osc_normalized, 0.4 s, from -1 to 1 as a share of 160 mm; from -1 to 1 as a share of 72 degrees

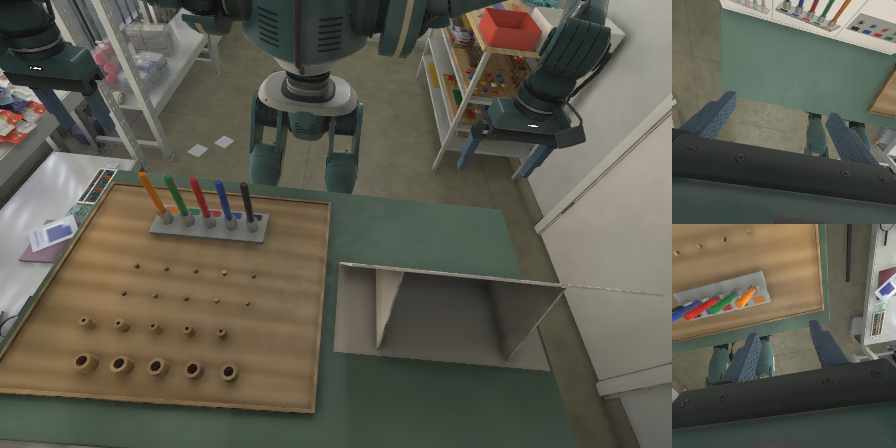R 409 -329 1054, -1 -1 -100, 2 -100 1, 60. L 393 396 1043, 0 0 -100, 0 -100 0, 110. Base. Camera 842 98 1420, -60 3 -80, -7 99 9

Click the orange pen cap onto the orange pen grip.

done
